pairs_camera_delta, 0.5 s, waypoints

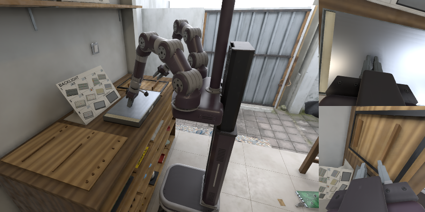R -29 -255 1473, -66 47 58, 75 37 54, 34. L -209 -8 1179, -32 77 56, 31 -47 82, 11. Base. Camera 637, -1 -87 -50

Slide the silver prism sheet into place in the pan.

R: position x=+42 y=-6 z=+21 rotation rx=-0.7 ry=+24.8 rz=-15.2 | L: position x=+0 y=+0 z=+0 | base forward=+0 left=+0 turn_left=+0.0
